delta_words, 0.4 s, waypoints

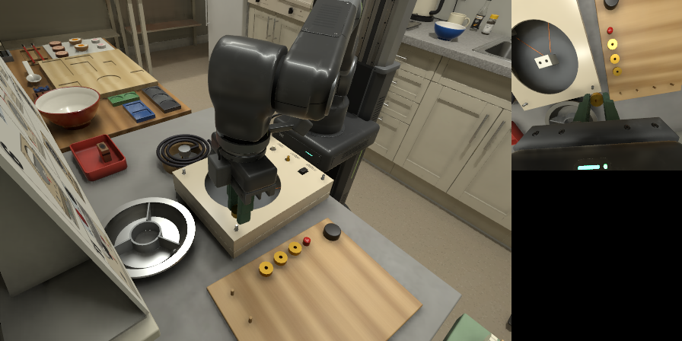R 0 361 327, 0 100 0, 49 0 -87, 22. Base. Camera 1345, 5 65 76, 100 -8 0

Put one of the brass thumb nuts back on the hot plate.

R left 3 down 15 away 10 ccw 27 close 22 B500500500
